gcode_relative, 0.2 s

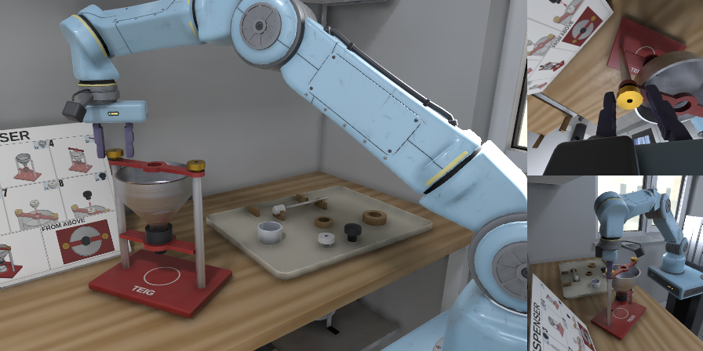R 651 292 250, 0 0 -100, -46 -89 0, 37. Base. Camera -119 508 441, 77 -57 -30, -59 -81 1

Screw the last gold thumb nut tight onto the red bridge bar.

G91 G1 X-6.9 Y1.5 Z0.2 A0.1 B0.1 C23.6 S37.4
